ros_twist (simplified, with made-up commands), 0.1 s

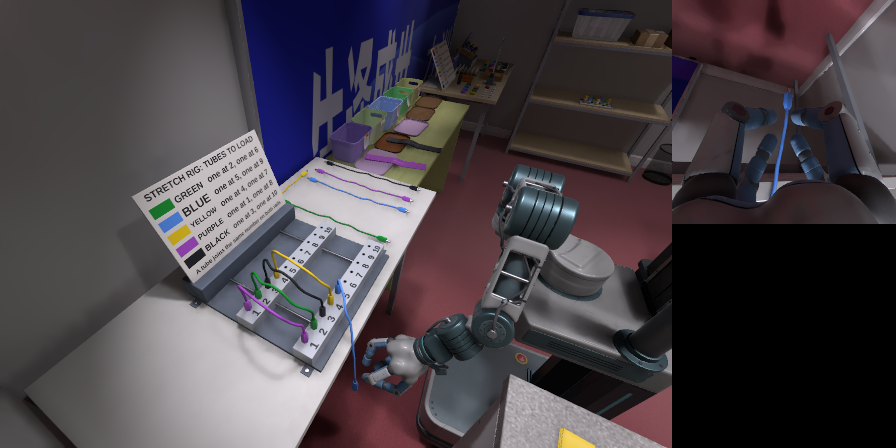R 434 356 717, 57 20 -79, 30 85 43, 34, tips 0 -26 157, 26 0 157, 0 27 157, -27 0 158. Base. Camera 384 711 1515, 31 -69 -66, -91 -42 1

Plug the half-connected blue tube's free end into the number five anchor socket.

twist: {linear: {x: 0.000, y: 0.000, z: 0.000}, angular: {x: 0.00, y: 0.00, z: 0.00}}
gripper: {position: 0.034}
thumb: {thumb_x: 0.000, thumb_y: 0.000, thumb_z: 0.000}
index: {index_x: 0.000, index_y: 0.000, index_z: 0.000}
middle: {middle_x: 0.000, middle_y: 0.000, middle_z: 0.000}
ring: {ring_x: 0.000, ring_y: 0.000, ring_z: 0.000}
cmd_vel: {linear: {x: 0.000, y: 0.000}, angular: {z: 0.00}}
